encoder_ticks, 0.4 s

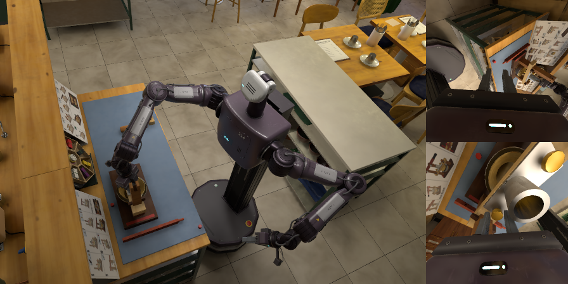R joints 107 23 -123 69 -67 35 17, 582 -157 203, -10 17 -98, -87 -50 0, 30. L joints 90 128 -103 130 -50 28 -29, 311 351 209, 42 -58 -69, 64 -35 68, 23. Torso joints 739. Base. Camera 848 503 1490, -46 -41 -79, -77 62 13
3268,2313,651,2830,1281,2445,2238,30,3067,3500,872,3524,1484,2362,1718,23,739,0,0,2048

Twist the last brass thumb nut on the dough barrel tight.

3220,2414,781,2932,1271,2275,2699,16,3067,3499,872,3523,1484,2362,1718,23,739,0,0,2048
